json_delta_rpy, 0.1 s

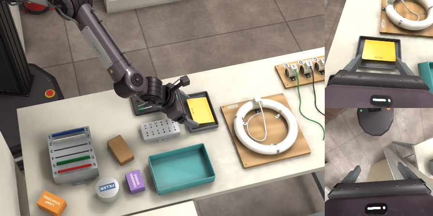R 376 18 263, 0 0 -100, 0 100 0, 110. L 333 839 27, -21 60 -77, 94 33 0, 99. Base. Camera 1220 801 1395, -54 -3 -84, -9 100 2

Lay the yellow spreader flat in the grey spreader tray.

{"left": {"position": {"x": 0.6, "y": -0.8, "z": -0.9}, "rotation": {"roll": 0.3, "pitch": -0.3, "yaw": -0.4}, "grip": 1.00}}
